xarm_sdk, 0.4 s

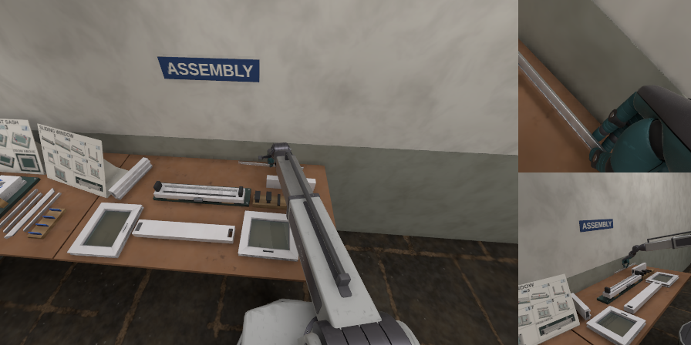R 824 180 68, 0 1 -100, 98 19 1, 3, tips 16 39 122, 23 60 122, 7 54 123, -8 29 68, -17 31 60. Base. Head 5 48. Camera 33 178 873, 67 6 -74, 9 -100 0
arm.set_servo_cartesian([823.6, 180.0, 67.7, 179.7, -0.6, 101.0])
arm.set_gripper_position(32)
arm.move_thumb(16.2, 38.6, 121.5)
arm.move_index(23.5, 59.7, 122.3)
arm.move_middle(6.6, 54.4, 122.7)
arm.move_ring(-7.8, 28.9, 67.9)
arm.move_little(-16.9, 30.5, 60.1)
base.move(0.0, 0.0, 0.0)
head.move(4.9, 48.0)

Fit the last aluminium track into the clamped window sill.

arm.set_servo_cartesian([784.1, 266.1, 95.6, 180.0, -0.4, 104.2])
arm.set_gripper_position(0)
arm.move_thumb(15.4, 43.4, 120.1)
arm.move_index(23.4, 59.3, 121.6)
arm.move_middle(6.2, 50.1, 120.8)
arm.move_ring(-8.0, 28.9, 66.0)
arm.move_little(-16.2, 30.6, 61.0)
base.move(0.1, 0.0, 0.0)
